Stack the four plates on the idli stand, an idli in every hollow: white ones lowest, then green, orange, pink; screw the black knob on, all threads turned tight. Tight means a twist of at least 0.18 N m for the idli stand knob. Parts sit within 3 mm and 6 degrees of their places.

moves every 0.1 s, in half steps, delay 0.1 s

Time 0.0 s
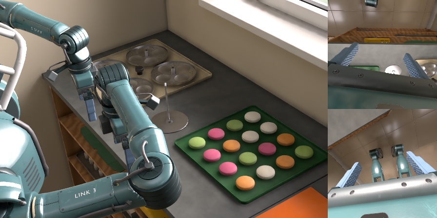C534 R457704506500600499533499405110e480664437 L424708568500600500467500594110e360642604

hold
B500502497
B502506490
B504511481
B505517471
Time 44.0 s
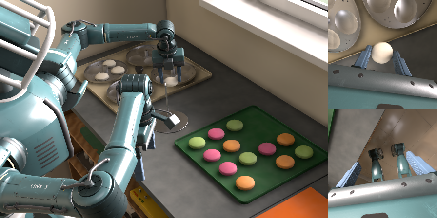C534 R469711506500600500480500402110e453671434 L477751672500598517600500505051e400693654

L408498562499468502500e436516491
L408500562500468500500e441522488
L408500562502466501500e445514487
L408500562502466501500e452510487
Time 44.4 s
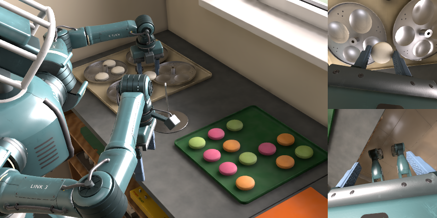C534 R469711506500600500480500402110e453671434 L460751684496599516596500527051e390696653

L410500562500466500500e458508486
L411498561500466500500e466504489
L409498560499466502500e472500490
L411500561499468502500e479500492
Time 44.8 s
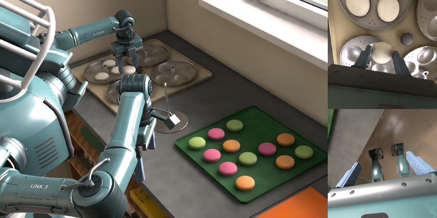C534 R469711506500600500480500402110e453671434 L437750700491599514584500554051e379697649

L416500556502468501500e483502493
L427500548502466501500
L427504548500468500500
L421508553500474500500
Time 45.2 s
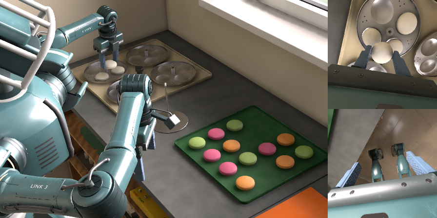C534 R469711506500600500480500402110e453671434 L420751712487599511568500573051e377697649

L426510550502478501500
L441510540502480501500
L462508525502486501500
hold
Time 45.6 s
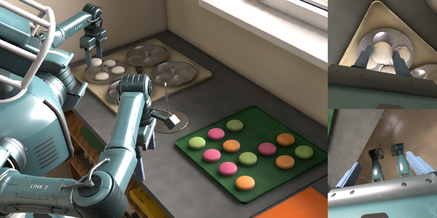C534 R469711506500600500480500402110e453671434 L406753721486599509556500583051e378696649

L498500501
L500500500499500502500
hold
hold
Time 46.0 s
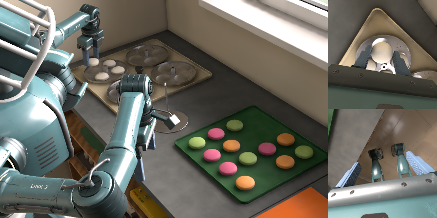C534 R469711506500600500480500402110e453671434 L404753722485598509554500584051e379696650

L499524502e505518497
L498548501
L499546502
L500528500
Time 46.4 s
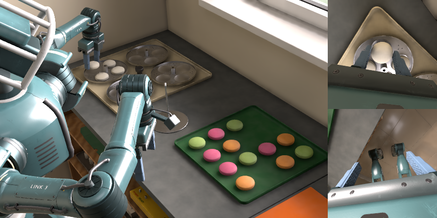C534 R469711506500600500480499402110e453671434 L404760723485598509554500584051e380700649

L501512498
hold
L500500500
hold
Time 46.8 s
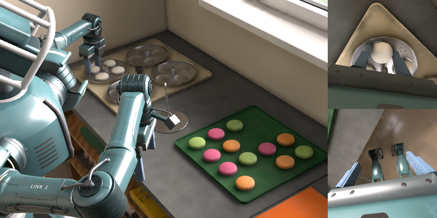C534 R469711506500600500480500402110e453671434 L404762723485598509554500584052e380700649

L500500500500500500512
hold
hold
hold
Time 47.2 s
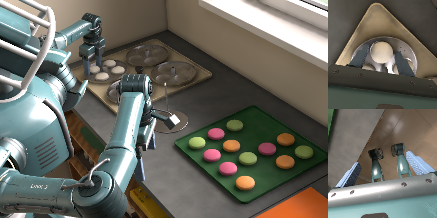C534 R469711506500600500480499402110e453671434 L404762723485598509554500584064e380700649

L500496500
L502476499
L508456494500502500500
L521456483500510500500
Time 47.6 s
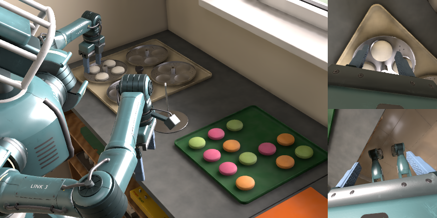C534 R469711506500600500480499402110e453671434 L404758722485598509554500584064e380699649

L538466469498518499500
L558480454496528499500e483500493
L570494442496534501500e488508492
L578500436496538501500e495508496
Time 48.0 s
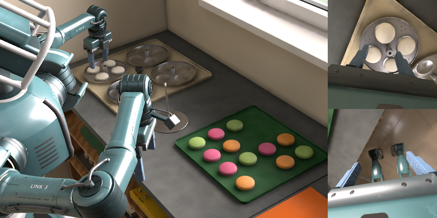C534 R469711506500600500480499402110e453671434 L414752714487599510567501574064e376697648

L580502435496538499500e500504500
L583502433496538499500e506504502
L581500433496538501500e517502507
L581500431494538500500e523502508
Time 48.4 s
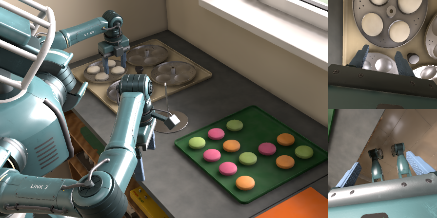C534 R469711506500600500480499402110e453671434 L432752699490599511586503552064e376698648

L581502431494538500500
L581502433496538499500
L583500433496538499500e536496512
L581500433496538501500e546498513
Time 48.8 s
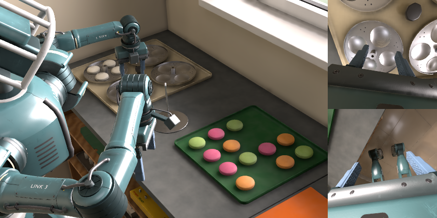C534 R469711506500600500480499402110e453671434 L449753684492599511597505524064e382697650

L581500431496538501500
L581500431494538498500
L581502433494536498500
L581502433496536499500e566484510
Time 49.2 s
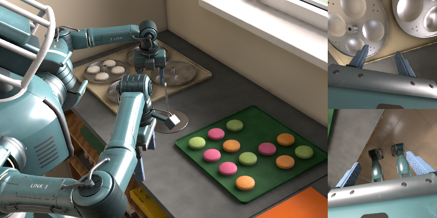C534 R469711506500600500480499402110e453671434 L469753667495599509600505492064e396694654

L581500433496538501500e569484506
L581498431496538499500e576482502
L579500432496538499500
L581500431496538499500
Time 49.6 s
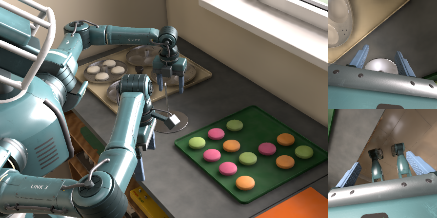C534 R469711506500600500480499402110e453671434 L484753653497600508594505467064e409691655

L582500429496538501500
L581500431496538499500
L579500432496538499500
L581500431494538498500e586474466
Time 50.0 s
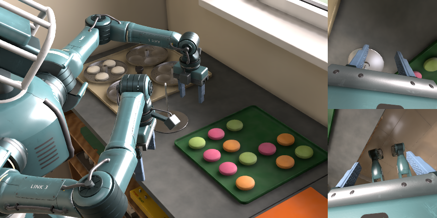C534 R469711506500600500480499402110e453671434 L502753638499600506580504441064e427685652

L579500432494538498500e583474461
L568500440496536499500
L560502448496536499500
L565510443496532499500
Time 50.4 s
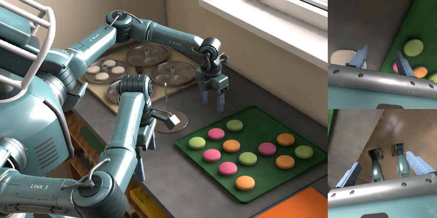C534 R469711506500600500480499402110e453671434 L518753624499600502560502420064e446680643

L574516435496528499500
L563516443498524499500
L544514462499520498500
L524506482499512498500
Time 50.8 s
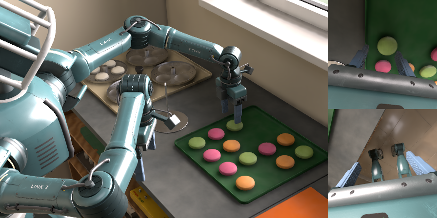C534 R469711506500600500480499402110e453671434 L533756611500600500541500409064e462681630

hold
L500500500
hold
L500504500
L498518501
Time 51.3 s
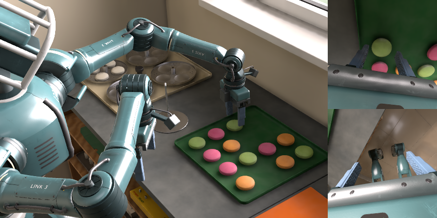C534 R469711506500600500480499402110e453671434 L533757610500600500539500408064e463682629

L496530501
L498528501
L500520500
L500510500
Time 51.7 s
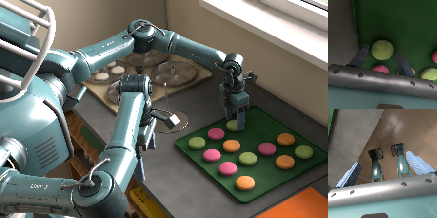C534 R469711506500600500480499402110e453671434 L533762611500600500539500408064e463684628

hold
hold
L500500500500500500487
hold
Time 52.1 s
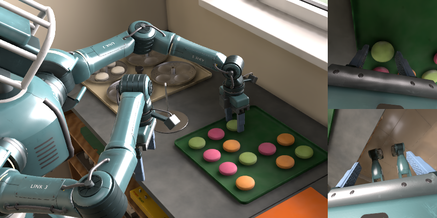C534 R469711506500600500480499402110e453671434 L533763611500600500539500408060e463684629

hold
hold
L498486499
L498464501
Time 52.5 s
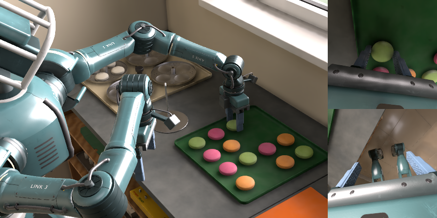C534 R469711506500600500480499402110e453671434 L533763611500600500539500408052e463684628

L484450514
L456448538
L434462561
L422482572500498500500
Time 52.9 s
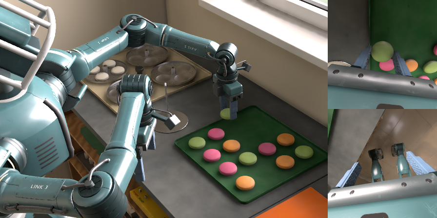C534 R469711506500600500480500402110e453671434 L526752616500600500539500408052e458681634

L418498573
L418502573
L415500576
L415500574
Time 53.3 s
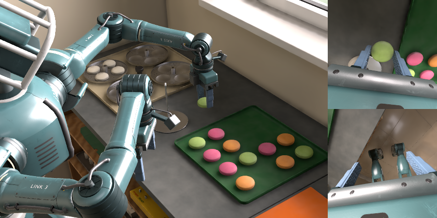C534 R469711506500600500480500402110e453671434 L506751635500600500540499408052e433684650

L415500574501498502500
L417500575
L415500576500498500500e406532511
L415500574e414538505
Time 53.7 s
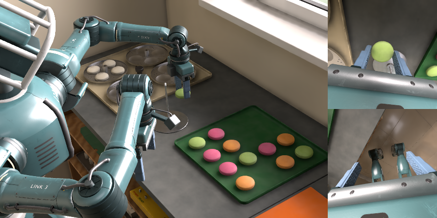C534 R469711506500600500480500402110e453671434 L488751651500600500541500409052e412689655

L415502574
L415502574
L415502574502498501500e430520491
L415506574e437518489
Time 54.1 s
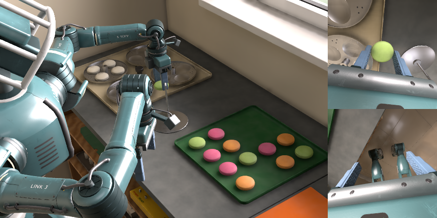C534 R469711506500600500480500402110e453671434 L471752666500600500542499409052e398694654

L429510563e449514488
L443510549
L464506532
L486504513
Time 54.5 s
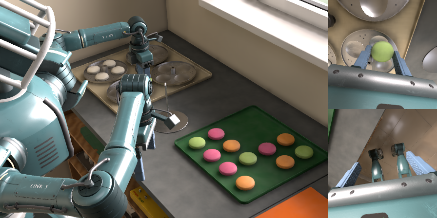C534 R469711506500600500480500402110e453671434 L457754678500600500542500409052e387697652

hold
hold
L500500500
L500512500
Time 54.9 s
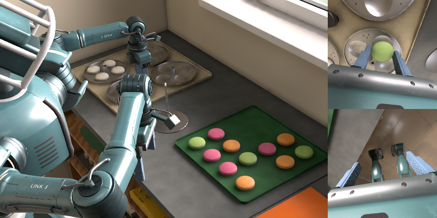C534 R469711506500600500480499402110e453671434 L456754679500600500542500409052e386697651

L500536500
L501544498
L500534500
L500518500e501510498
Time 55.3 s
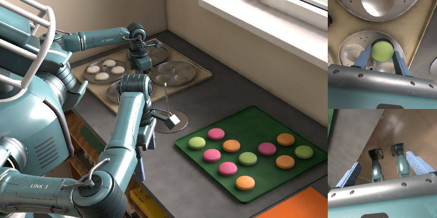C534 R469711506500600500480499402110e453671434 L456762679500600500542500409052e386697652

L500508500
hold
hold
L500500500500500500512
hold
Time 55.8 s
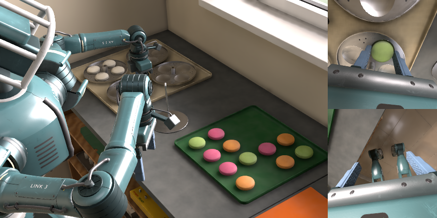C534 R469711506500600500480500402110e453671434 L456763679500600500542500409052e386699651

hold
hold
L501488498
L503464497
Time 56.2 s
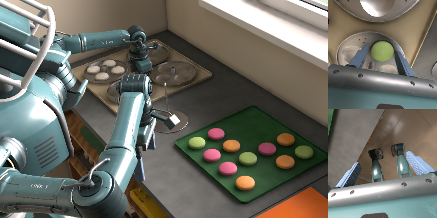C534 R469711506500600500480499402110e453671434 L456762679500600500542500409064e386698651

L521448483501500498500
L550446460502504494500e519498505
L570454440503506490500
L581464431503506488500
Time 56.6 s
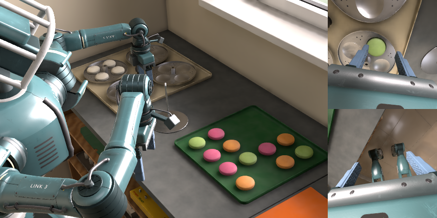C534 R469711506500600500480499402110e453671434 L464752673503600501541500409064e390697652

L584474428503508488500
L586478428501508490500e554490508
L586480428501508488500e562490507
L586482428503508488500e563482505
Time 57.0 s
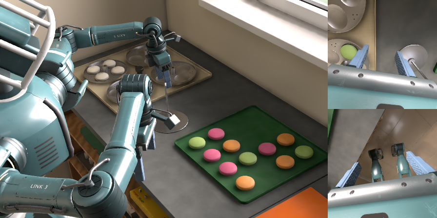C534 R469711506500600500480499402110e453671434 L480746659511599502536498407064e398695654

L587488426503506488500
L587494426501506488500
L587502426501506490500
L586506428503506488500
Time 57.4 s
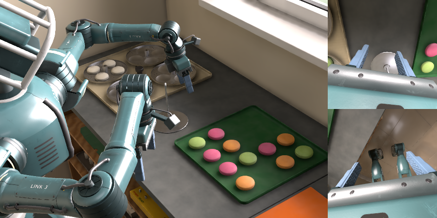C534 R469711506500600500480499402110e453671434 L501744641520598504530497405064e418688654

L587508426504508486500
L589510427504508486500
L587514426503508488500
L585514426501508488500e581476462
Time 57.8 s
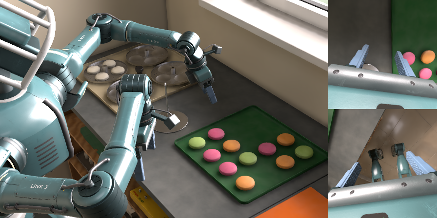C534 R469711506500600499480499402110e453671434 L520746624529595505525498403064e437682648

L584512428502506486500e581476456
L586510428504506486500
L587514426503508488500
L586512428503508488500
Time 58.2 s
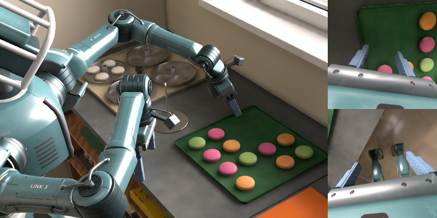C534 R469711506500600499480499402110e453671434 L539749608538592505519498402064e455679637

L586512428504506486500
L586512428504506486500
L586512428503508488500
L584514430503508488500
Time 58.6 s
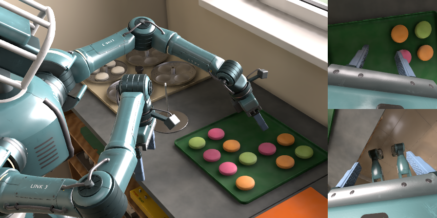C534 R469711506500600499480499402110e453671434 L557752591546589505513499401064e470682620

L584514428502506486500
L586512430504506486500
L577510440503506488500
L558510454502504492500
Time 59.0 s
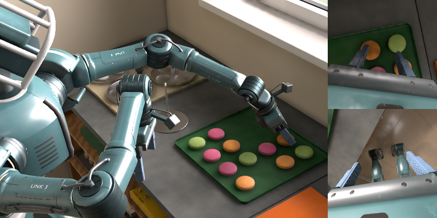C534 R469711506500600499480499402110e453671434 L574754577553584504509499400064e478687604

L536506475502502494500
L515502492
hold
hold
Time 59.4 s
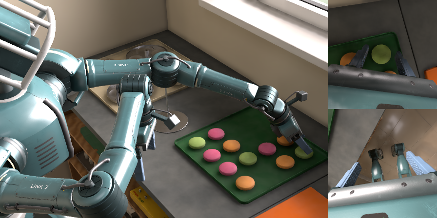C534 R469711506500600500480499402110e453671434 L582756569557582503506500400064e481693590

hold
hold
L500516500
L501530498
L501528496
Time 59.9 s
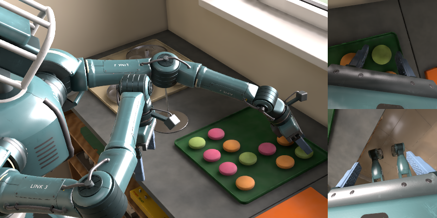C534 R469711506500600500480500402110e453671434 L582757570557582503506500400064e481693590

L502516499
L500508500
L500502500
hold
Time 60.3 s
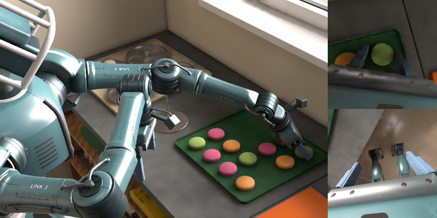C534 R469711506500600500480499402110e453671434 L583761569557582503506500400064e481696587

hold
L500500500500500500486
hold
hold
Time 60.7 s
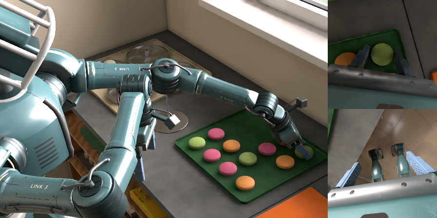C534 R469711506500600500480499402110e453671434 L583761569557582503506500400055e481696587

hold
L500496500
L500476500
L497454503
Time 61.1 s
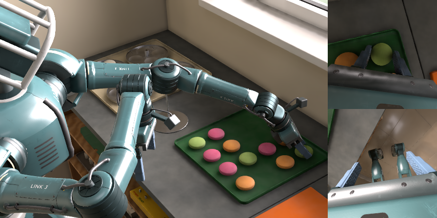C534 R469711506500600500480499402110e453671434 L583759569557582503506500400051e481695588

L478440521500496500500
Re500500500 L454440539500488500500e481430590
L434458559500482500500e469432597
L421476570499480502500e458450599
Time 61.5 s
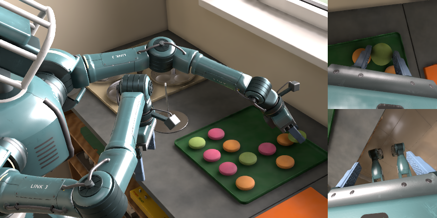C534 R469711506500600500480500402110e453671434 L574748577557582508514500401051e477682605

L415486574499478502500
L415486576500478500500
L415484574500478500500
L415486576499478502500
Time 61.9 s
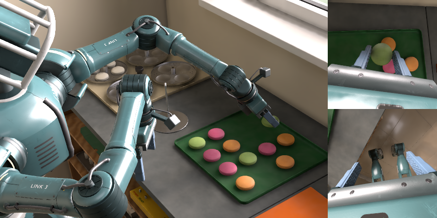C534 R469711506500600500480500402110e453671434 L558745592556581516528500404051e469677621

L415486576501478502500
L414486578501478502500
L417486577499478502500e425502560
L414486578499478502500
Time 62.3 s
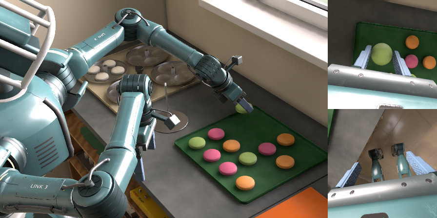C534 R469711506500600500480500402110e453671434 L539741608552582525543500410051e454676637

L415486576501478502500
L415486576502478501500
L415486576500476500500
L412486578499476502500
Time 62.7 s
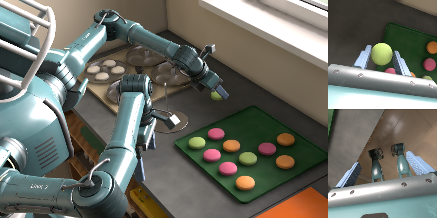C534 R469711506500600500480500402110e453671434 L518737627547582534559499420051e430683651

L415486576501476502500
L413490576501476502500
L413494576502478501500e402554508
L413500576502480501500e405558499
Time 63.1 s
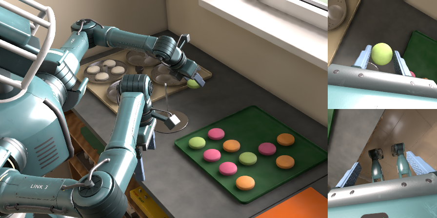C534 R469711506500600500480500402110e453671434 L502735641541582541571500430051e415690654

L415508574499482502500
L415514576499482502500
L413522574502478501500e412534480
L414526572502476501500e420530476
